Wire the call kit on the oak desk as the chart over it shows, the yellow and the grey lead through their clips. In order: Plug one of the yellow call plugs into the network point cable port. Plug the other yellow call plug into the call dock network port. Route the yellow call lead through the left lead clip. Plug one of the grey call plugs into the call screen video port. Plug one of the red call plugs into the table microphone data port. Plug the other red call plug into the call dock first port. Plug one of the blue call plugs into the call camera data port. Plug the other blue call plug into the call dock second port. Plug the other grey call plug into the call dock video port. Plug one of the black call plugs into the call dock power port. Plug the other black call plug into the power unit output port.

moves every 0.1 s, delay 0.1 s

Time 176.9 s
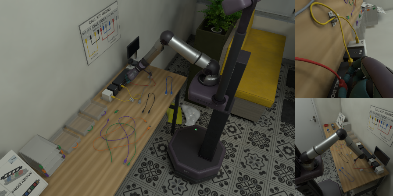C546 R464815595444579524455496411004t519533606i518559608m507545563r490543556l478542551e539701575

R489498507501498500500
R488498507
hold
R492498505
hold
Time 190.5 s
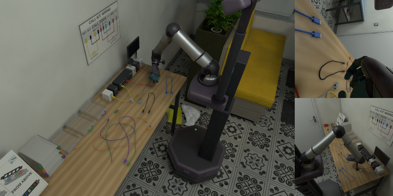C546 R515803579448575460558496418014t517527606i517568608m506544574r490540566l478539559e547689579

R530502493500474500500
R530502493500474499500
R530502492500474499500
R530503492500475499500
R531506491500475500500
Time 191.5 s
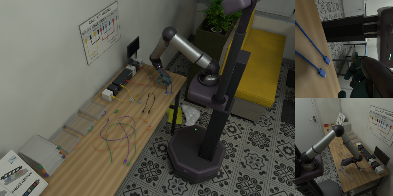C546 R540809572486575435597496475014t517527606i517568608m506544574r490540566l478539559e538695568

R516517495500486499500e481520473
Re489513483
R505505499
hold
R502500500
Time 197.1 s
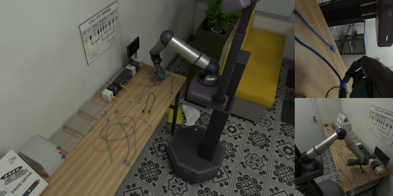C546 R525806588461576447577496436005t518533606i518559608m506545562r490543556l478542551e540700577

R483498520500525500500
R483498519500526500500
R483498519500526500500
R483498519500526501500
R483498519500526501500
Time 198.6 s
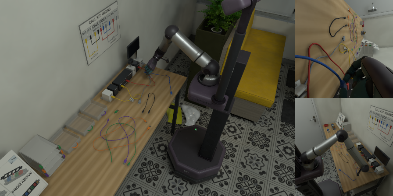C546 R500805614435575507484495401005t517533606i518560608m506545562r490543556l478542551e547697585

R464516522501524500500t501509495i502489494
R464519520501521500500t501510494i502488493
R468520517501516501500t501511494
R474516514500511501500
R481513510
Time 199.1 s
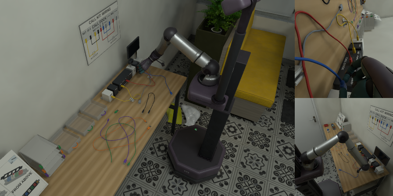C546 R487812623439576525457495410005t517533606i519559608m506545562r490543556l478542551e544702586

R488508506
R495504503t501507496i501491495
Rt501504498i501494497
hold
hold
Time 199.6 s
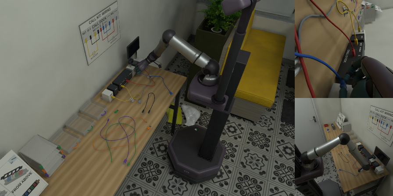C546 R483814625440575527454495411005t517533606i519559608m506545562r490543556l478542551e543705587

R498500501500497498500t501507496i501491495
R497501503499495497500t501508496i501490495
R495501503499494496500
R495500503
R495499503
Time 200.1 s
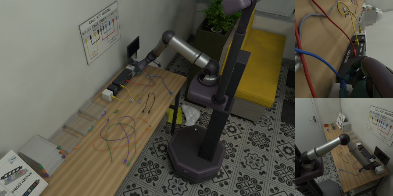C546 R482815626441577524458496409005t517533606i519559608m506545562r490543556l478542551e542708587

R495499502
Rt501510495i502489494
Rt500509495i502490494
Rt500511494i502488493
Rt500513493i501487492
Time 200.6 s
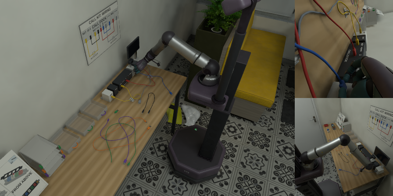C546 R481815626442578523459496409005t518533606i520559608m506545562r490543556l478542551e542708587

Rt500515493i501485491
Rt501516491i503483489
R498499501t501519489i504481487
R494499503500498500500
R489499506501498500500
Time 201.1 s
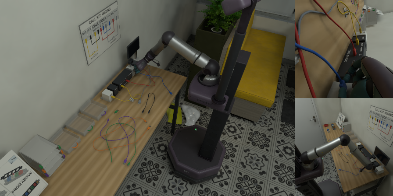C546 R481815626442578523459496409005t518533606i518559608m506545562r490543556l478542551e542709587

R488499507501498500500
hold
hold
hold
hold
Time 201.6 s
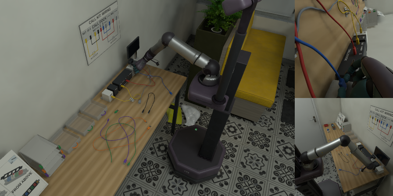C546 R479815627442578522461497408005t520533606i519559607m506545562r490543556l478542551e542710587

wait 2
R495499502
R494499503500501500500
R492498504
R491498505499501501500
hold
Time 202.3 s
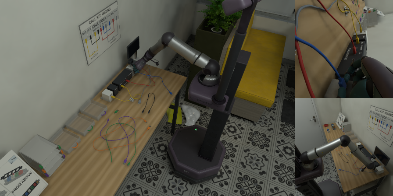C546 R478815628442578522460497408005t520533606i519559607m506545562r490543556l478542551e541711587

hold
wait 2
R496499502
R498499502
R500499501
R502500500
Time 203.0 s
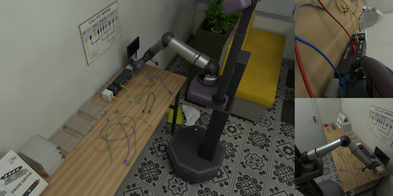C546 R477815628442578522460495409005t520533606i519559607m506545562r490543556l478542551e542711588

hold
hold
hold
hold
Rt500511495i502490495
Rt501500500i500499500
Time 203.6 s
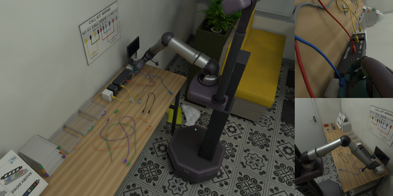C546 R478815628441578522460495409005t520533606i519559608m506545562r490543556l478542551e542711588

Rt500497500i499502500
Rt500495501i499504500
hold
R501499500t500499500
Rt499501499i499502500m500499503r500499502l500499501
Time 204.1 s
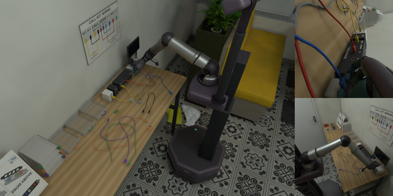C546 R478815628441578522460496409011t520528607i519563608m506545562r490543556l478542551e542711588

Rm500499506r500498506l500500503
Rt498501500r500499504l500499504
Rm500500506r500499503l501497504
Rt499500500m500500505r500499505l501498505
Rm500499505
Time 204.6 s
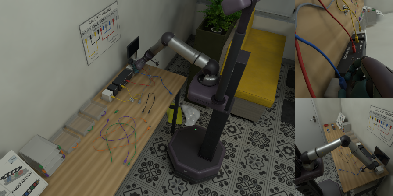C546 R478815628441578522460495409010t518530607i518565608m506544571r490540562l479539556e542711588

Rr500500504
Rm500500502l500500502
hold
R502499499501502501500
R504500498501504502500
R505500497502505503500
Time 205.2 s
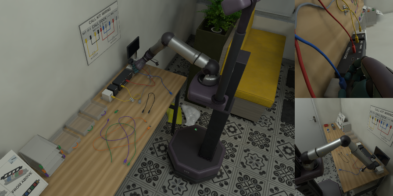C546 R478815628441578523459496409010t518529606i518565608m506544574r490540566l479539560e542710588

R506500496502505503500
R505499497501504502500
hold
R502499499
hold
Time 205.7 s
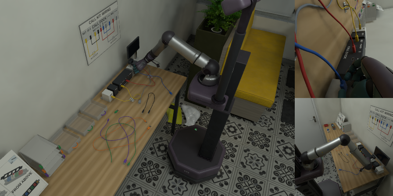C546 R479815627440576527454496411010t518529606i518565608m506544574r490540566l479539560e542708587

hold
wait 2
Rt500505500i501495500
hold
Ri500495500
Rt500498500i500497500
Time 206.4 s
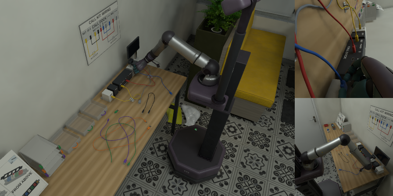C546 R479815627440576527454496411005t518533607i518561608m506544574r490540566l479539560e542708587

Rt500500498i500497498l500500499
Rt500503497i501495497m500500497r500500497l500500497
Rt500507497i501494497l501500497
Rm500500497r500500497
Rt500507498i501493497m500500497r500500497l501501497
Rm500500497
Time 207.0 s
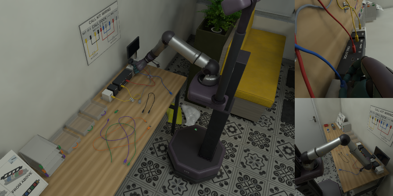C546 R479815627440576527454496411004t518533606i518560608m506544570r490540562l479539556e542708587

Rm500500497r500500497
Rm500500497r500500497l500500498
hold
Rm500500497r500501497l500500498
hold
R499500501t501512494i502488493m500501498r499501499l500501499
R496499503501499500500t502518490i504482489r499502500
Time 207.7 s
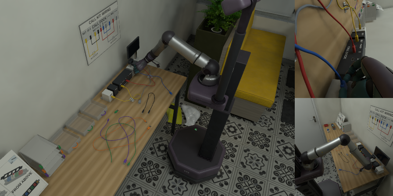C546 R479815627440576527454496411004t518533606i518560608m506544565r490541557l479540552e542708587

R494499504502499500500t502519489i504481488m500501499
R494499504r500502499l500501499
Rm500500499
hold
hold
R499499501
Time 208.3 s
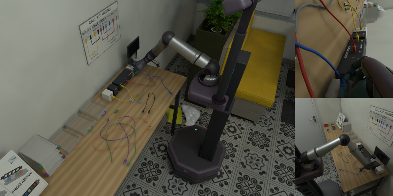C546 R479815627440575528455497411004t519533606i519560608m506545563r490543556l478542551e542708587

R501499499
hold
R501500499
hold
hold
Rt501515492i503485491
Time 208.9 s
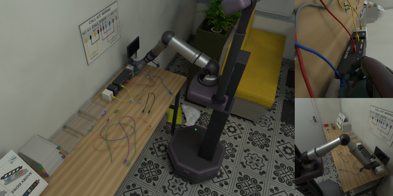C546 R479815627440575528455497411004t518533606i518560608m506545563r490543556l478542551e542708587

Rt500505498i501494498
Rt501499500i501501500
Rt500496500i500503500
Rt500495502i500504500
Rt500497501
Rt500500499i500502500m500499503r500498502l500499502
Rt499501499i499501500m500499507r500498504l500499503
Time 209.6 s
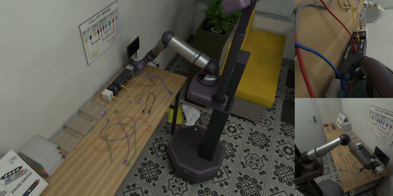C546 R479815627440575528455497411011t519529607i518564608m506545564r490543557l478542551e542708587

Rm500498507r500497504l501498506
Rm500500506r500499506
Rm500500505l500500503
Rr500500504l500500502
Rl500500502
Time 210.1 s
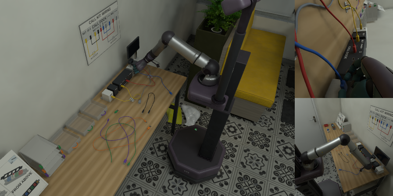C546 R479815627440575528455497411009t518529606i517564608m506543574r490540564l478540558e542708587

Rr500500502
hold
R502497499t500497500i500503500l500499501
R505490498
R510480496
R518472491499500501500
R526467486
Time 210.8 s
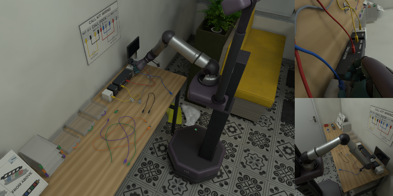C546 R481812627440575528455497411014t518527606i517567608m506543574r490540566l478539560e543703585

R535468480499497501500
R540472477499493500500
R539480476499486500500
R535489477499480500500
R529496480499476500500
